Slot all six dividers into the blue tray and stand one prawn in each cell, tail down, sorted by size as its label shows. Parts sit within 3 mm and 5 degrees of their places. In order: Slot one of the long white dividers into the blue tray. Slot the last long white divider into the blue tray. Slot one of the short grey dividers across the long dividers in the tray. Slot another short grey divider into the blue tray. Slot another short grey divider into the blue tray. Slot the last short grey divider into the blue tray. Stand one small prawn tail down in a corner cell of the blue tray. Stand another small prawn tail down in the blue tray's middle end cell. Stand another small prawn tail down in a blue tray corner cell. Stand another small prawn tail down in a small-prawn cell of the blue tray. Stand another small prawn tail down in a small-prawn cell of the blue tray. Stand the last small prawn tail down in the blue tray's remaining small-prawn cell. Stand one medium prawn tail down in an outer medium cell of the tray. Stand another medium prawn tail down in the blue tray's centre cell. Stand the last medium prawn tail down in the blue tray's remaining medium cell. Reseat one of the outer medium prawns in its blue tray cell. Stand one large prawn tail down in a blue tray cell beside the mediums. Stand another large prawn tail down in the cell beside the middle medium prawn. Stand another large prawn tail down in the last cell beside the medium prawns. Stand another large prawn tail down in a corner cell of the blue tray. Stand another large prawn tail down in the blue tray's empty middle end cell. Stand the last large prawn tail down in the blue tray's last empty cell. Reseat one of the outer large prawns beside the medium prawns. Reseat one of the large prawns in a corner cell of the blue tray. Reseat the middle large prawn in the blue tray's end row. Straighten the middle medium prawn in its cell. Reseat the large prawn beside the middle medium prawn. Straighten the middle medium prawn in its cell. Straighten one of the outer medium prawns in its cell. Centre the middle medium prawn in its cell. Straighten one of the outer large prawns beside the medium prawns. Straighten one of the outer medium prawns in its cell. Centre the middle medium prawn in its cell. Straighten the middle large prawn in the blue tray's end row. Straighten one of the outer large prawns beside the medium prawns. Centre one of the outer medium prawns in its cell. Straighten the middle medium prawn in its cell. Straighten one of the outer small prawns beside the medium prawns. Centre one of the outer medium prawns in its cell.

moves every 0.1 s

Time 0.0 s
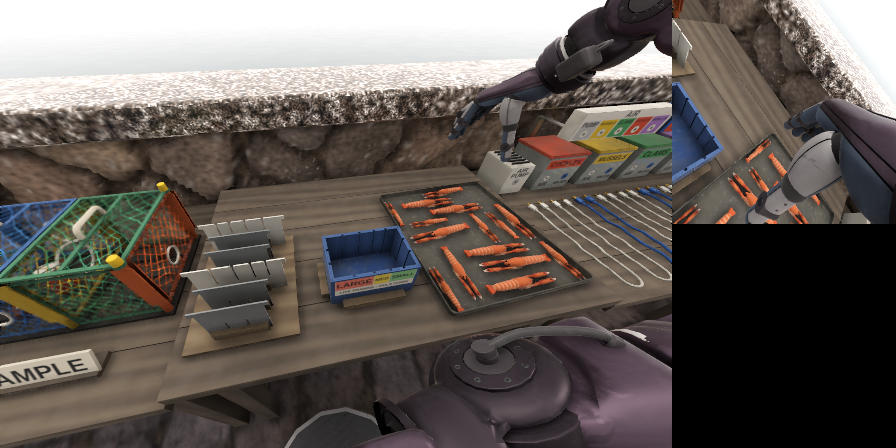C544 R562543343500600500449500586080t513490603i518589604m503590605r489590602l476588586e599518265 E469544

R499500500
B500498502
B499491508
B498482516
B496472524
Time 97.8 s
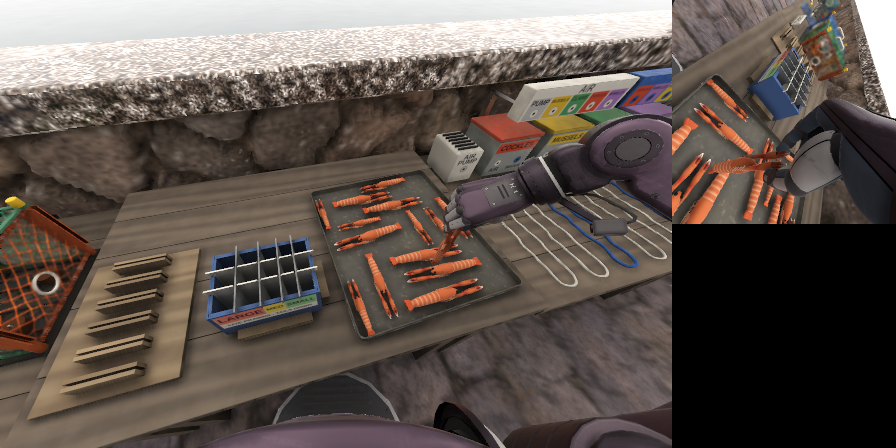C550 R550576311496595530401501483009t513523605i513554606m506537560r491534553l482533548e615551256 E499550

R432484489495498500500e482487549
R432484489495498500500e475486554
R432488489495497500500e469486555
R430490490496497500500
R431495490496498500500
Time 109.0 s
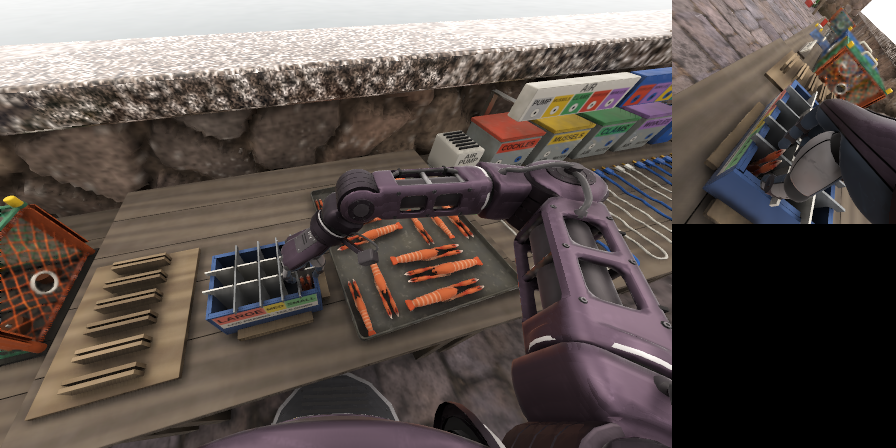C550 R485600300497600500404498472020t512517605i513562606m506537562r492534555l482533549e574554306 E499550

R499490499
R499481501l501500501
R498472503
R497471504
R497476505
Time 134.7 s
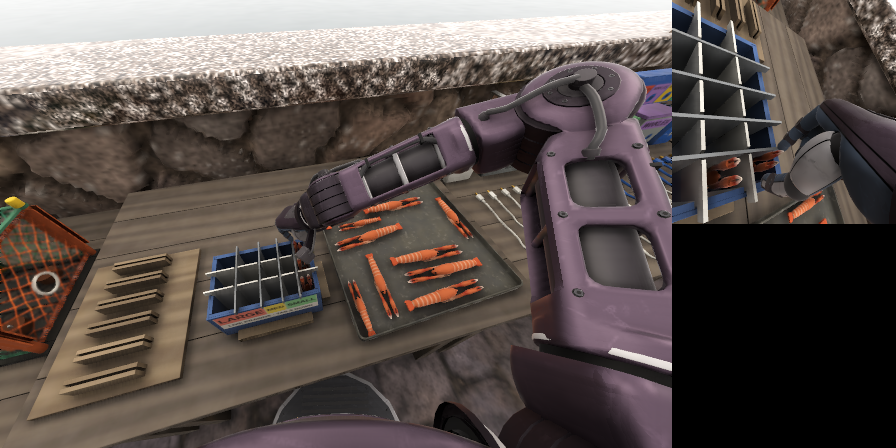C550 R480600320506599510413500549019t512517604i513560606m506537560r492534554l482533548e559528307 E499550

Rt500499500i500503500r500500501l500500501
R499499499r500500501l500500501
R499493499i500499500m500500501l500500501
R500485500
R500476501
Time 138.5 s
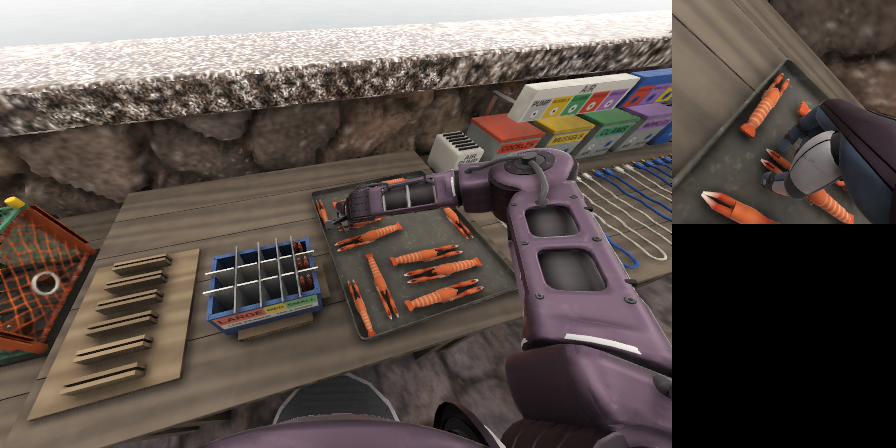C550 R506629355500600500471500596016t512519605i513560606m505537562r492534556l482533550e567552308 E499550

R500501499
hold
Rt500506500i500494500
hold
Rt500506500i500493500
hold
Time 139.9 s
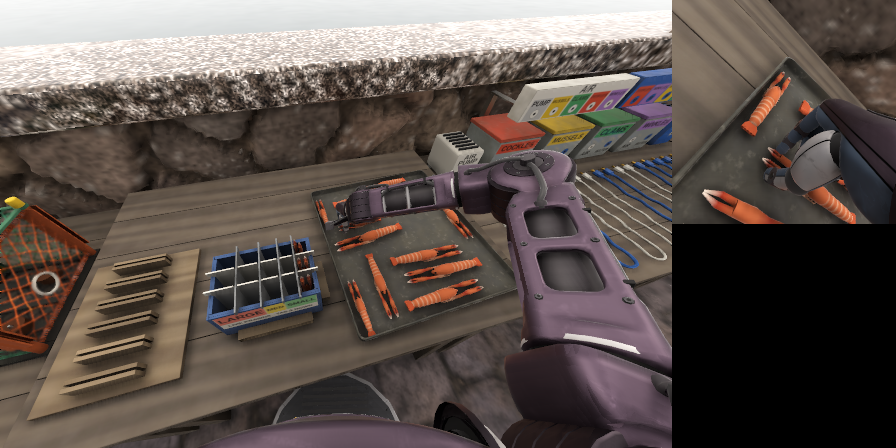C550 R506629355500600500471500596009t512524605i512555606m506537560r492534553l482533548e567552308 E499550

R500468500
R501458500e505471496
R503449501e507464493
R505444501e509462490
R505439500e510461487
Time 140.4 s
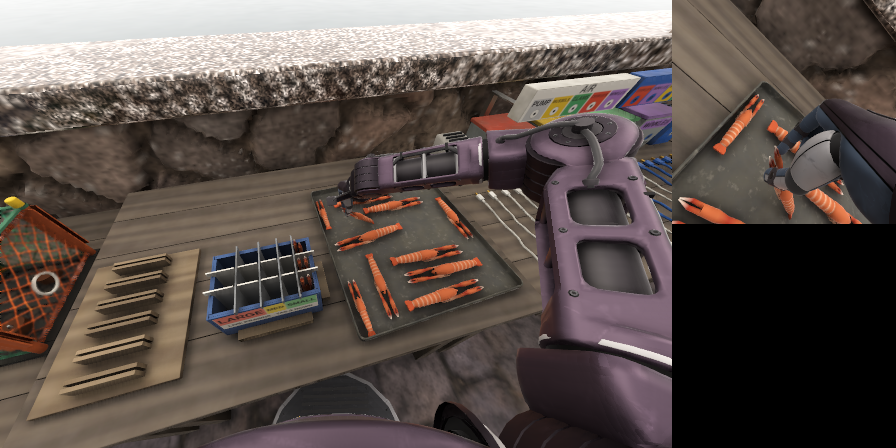C550 R507608355500600500471500596009t512524605i512555606m506537560r492534553l482533548e571538305 E499550

R503435498500497500500
R497435489499487501500
R489438479498477502500
R485441471498469502500
R482446468498465502500
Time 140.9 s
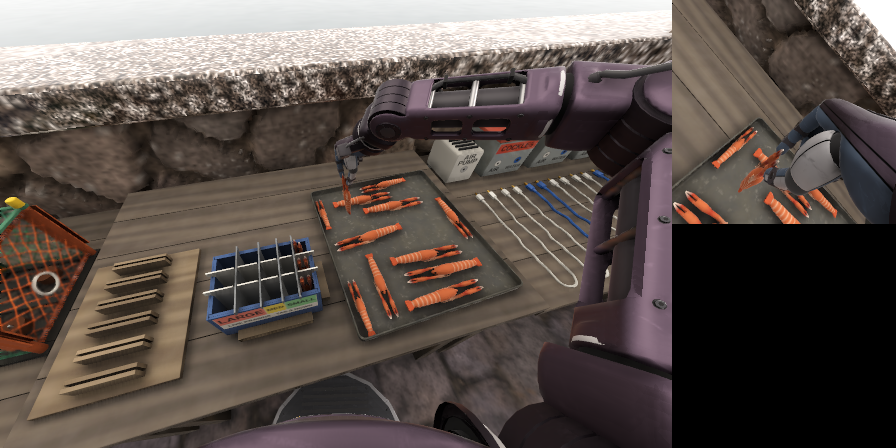C550 R505577349498600498447500585009t512524605i512555606m506537560r492534553l482533548e577523297 E499550

R481458467498462502500
R481470467497462502500
R481483467497462501500e498508505
R480491467498462500500
R480497466498462500500
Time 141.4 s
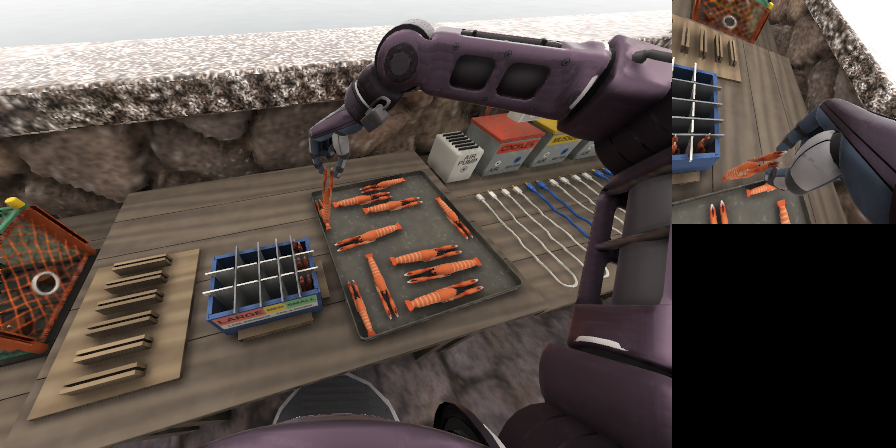C550 R496563333499600494407501536009t512524605i512555606m506537560r492534553l482533548e578525298 E499550

R480500466497462500500
R481501467497462500500
R480500467498462500500e476509514
R480500466498463500500
R481500466498463499500e469501512
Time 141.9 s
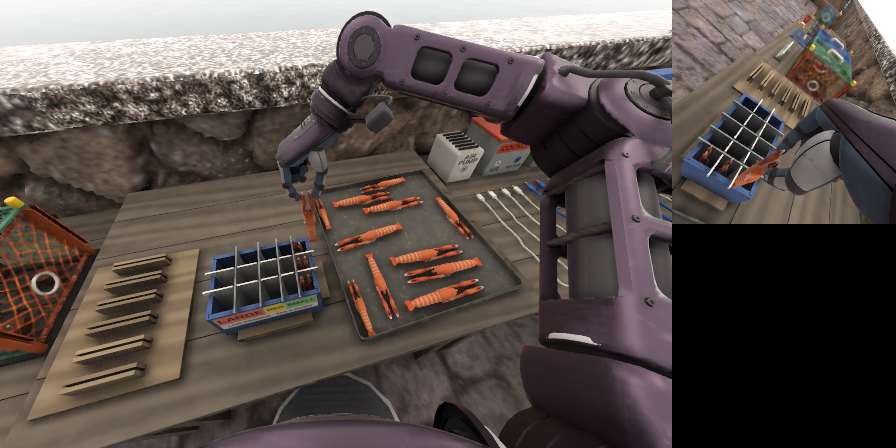C550 R487562316504600491404501473009t512524605i512555606m506537560r492534553l482533548e567530305 E499550

R481500466498463499500e466496510
R481500467498463500500e465488506
R482500469499466500500e466487503
R485500472499470500500e468484500
R488500478499478500500e474483497
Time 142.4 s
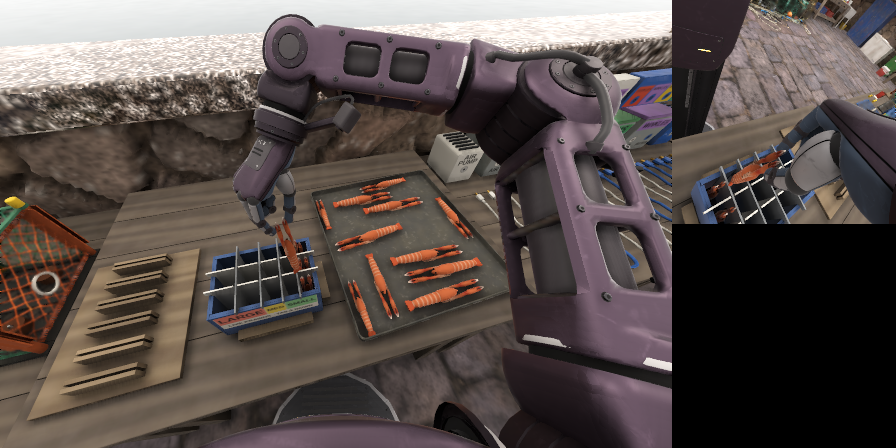C550 R479563301510599493436501423009t512524605i512555606m506537560r492534553l482533548e551525308 E499550

R492500485499484500500e481482495
R495500492e490488496
R498499497500497500500
hold
hold
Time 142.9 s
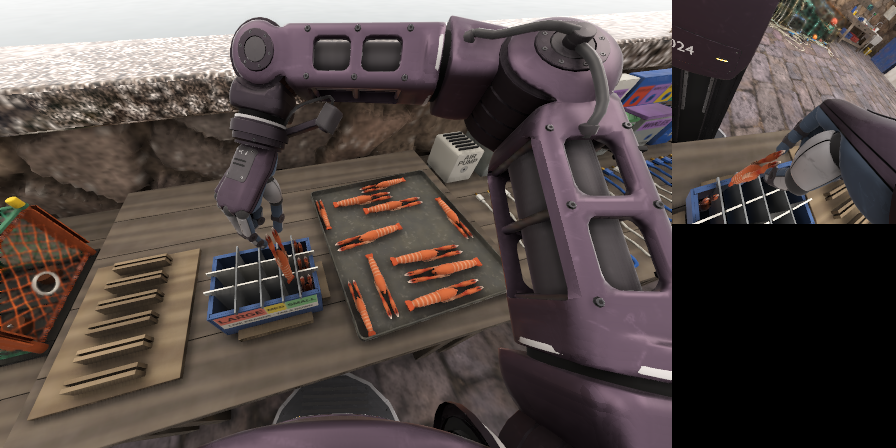C550 R477563297511599493448500414009t512524605i512555606m506537560r492534553l482533548e546521306 E499550

hold
hold
hold
R500500498
hold
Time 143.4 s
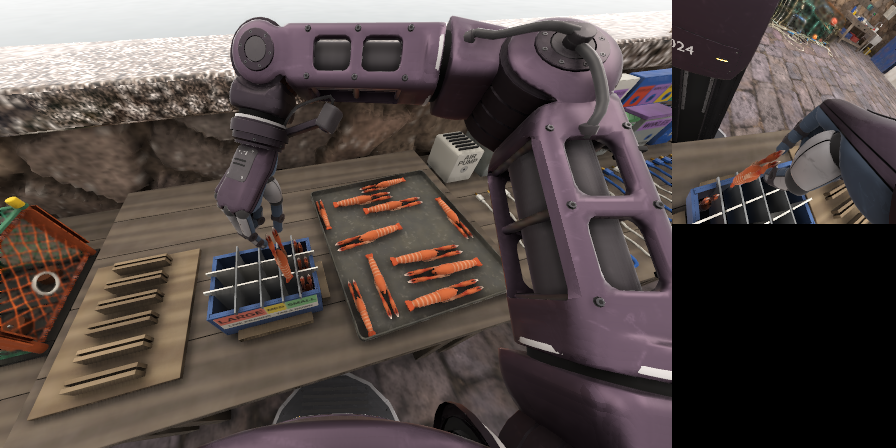C550 R477563297511599493448500414009t512524605i512555606m506537560r492534553l482533548e546521306 E499550

hold
R499500499
hold
hold
R500501500502500502500
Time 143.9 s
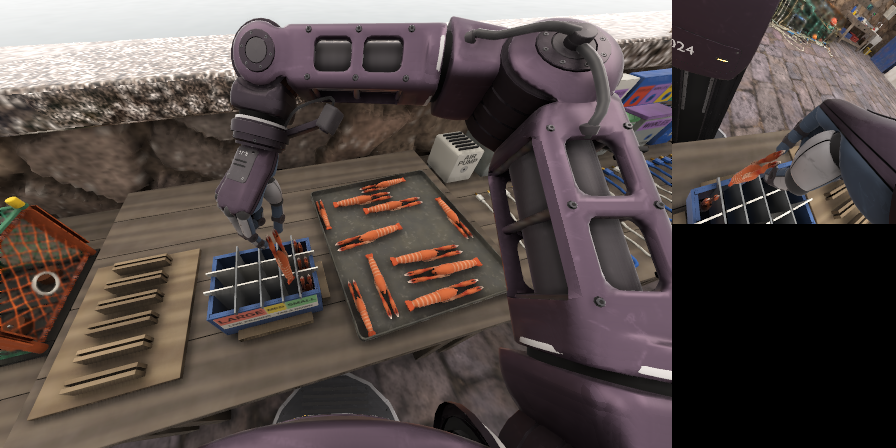C550 R477563297511599493448500414009t512524605i512555606m506537560r492534553l482533548e546521306 E499550

R500505500504500505500
R500515501506500508500
R501523500506500508500
R500524500
R500519500e504507502
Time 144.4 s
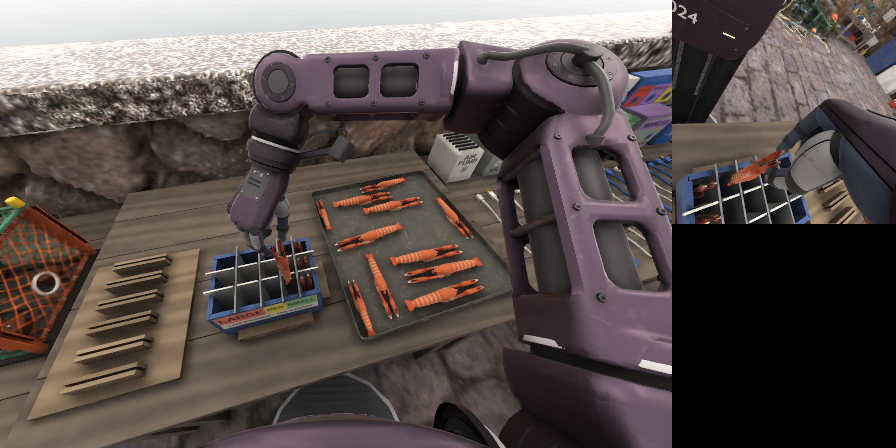C550 R477570298501600501448501414009t512524605i512555606m506537560r492534553l482533548e551525307 E499550

R499512499
R499504499
hold
hold
R499509499
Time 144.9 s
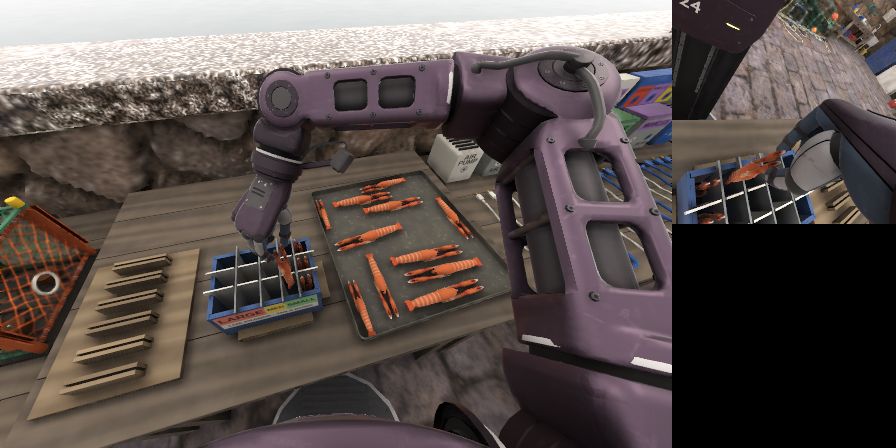C550 R478573298501600501448501414009t512524605i512555606m506537560r492534553l482533548e551525308 E499550

R499520499501500501500
R499534499
R499542499e500520506
R499547499500500501500e499522506
R499545499501500501500e500521505
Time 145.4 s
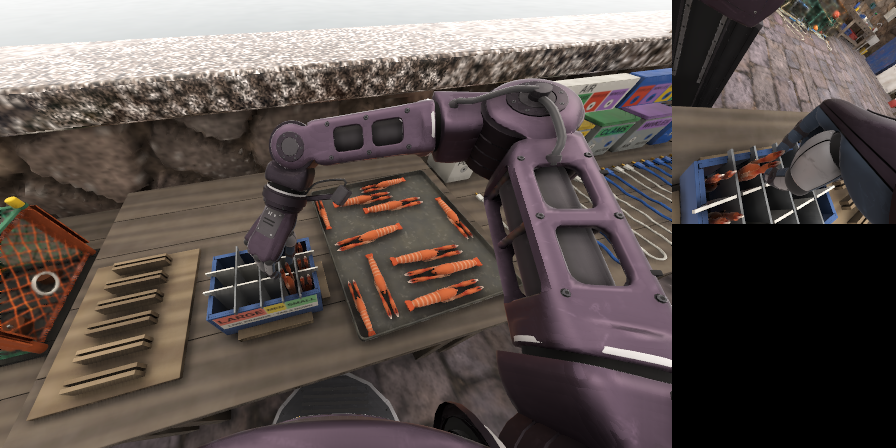C550 R477590298499600501448501414009t512524605i512555606m506537560r492534553l482533548e551534310 E499550

R499534499
R500521499
R500510499
hold
hold
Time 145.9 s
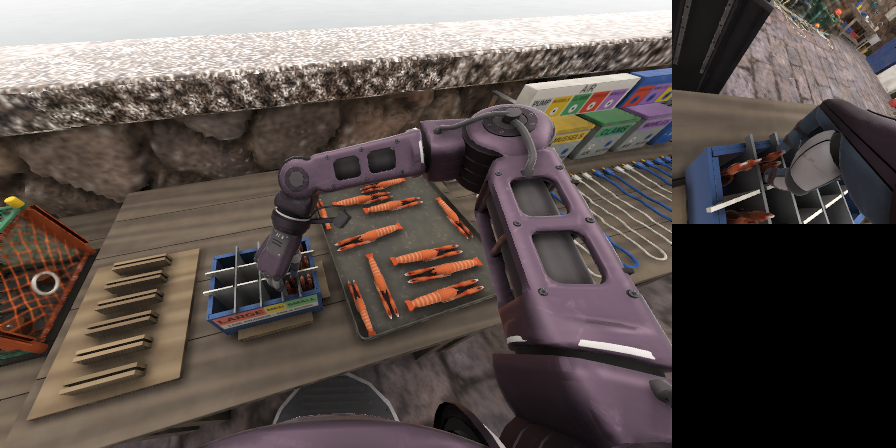C550 R478600298499600502448501415009t512524605i512555606m506537560r492534553l482533548e551539311 E499550

R499499499
hold
hold
Rt500502499i501497499
Rt500501500i500499500
Rt500499500i500501500
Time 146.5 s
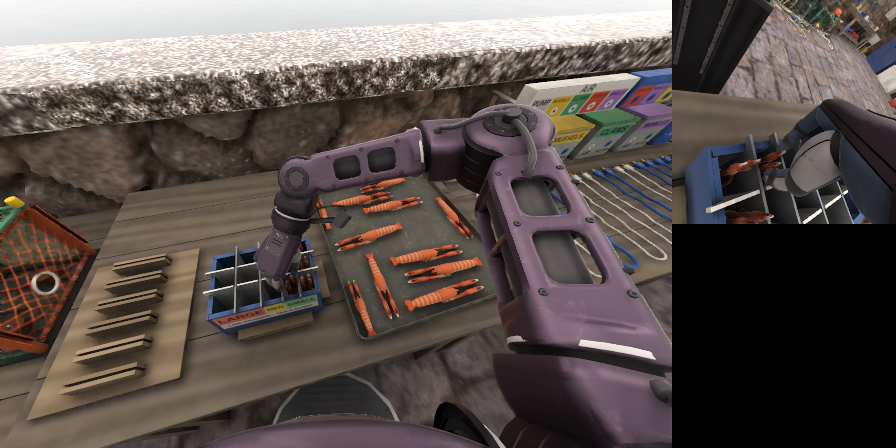C550 R477600298499600502448501415010t512523605i513555606m506537560r492534553l482533548e551539311 E499550

Rt500497500i499504500
Rt500495500i500505500
Rt500494500i500506500m500500501r500500501l500500501
Rt500496500m500500502r500500502
Ri500501499l500500502
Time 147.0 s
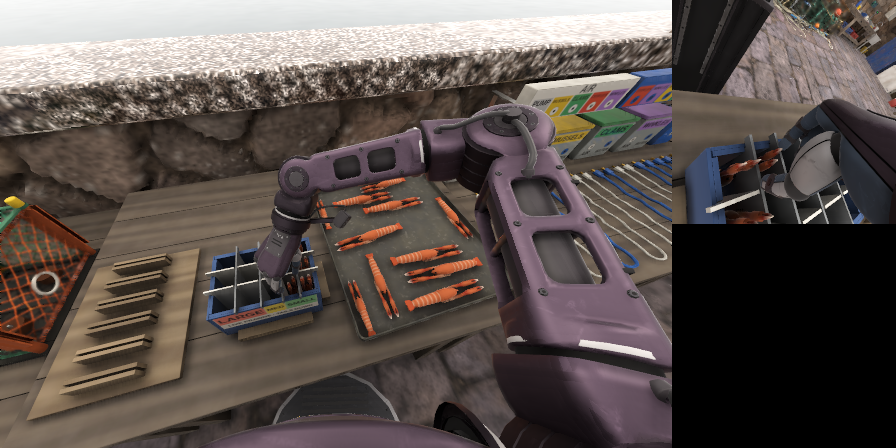C550 R477600298499600502448501415019t512517605i512562606m506537561r492534554l482533549e551539311 E499550

Rt501500499
Rt501500500m500500501r500500501
R499499499
R499493499
R499486500
R497476500
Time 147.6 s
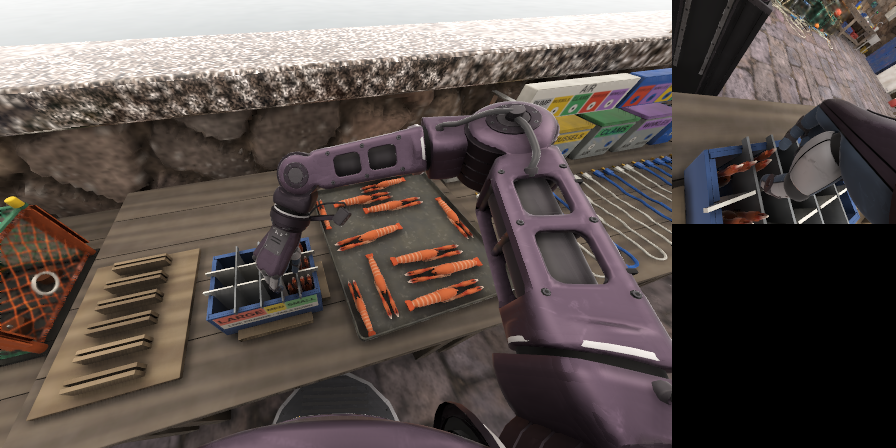C550 R477597298499600502448501415019t513517605i513561605m506537562r492534555l482533550e551538311 E499550

R495471501e498483497
R494473502e496484497
R494480503e496489498
R495490502
hold
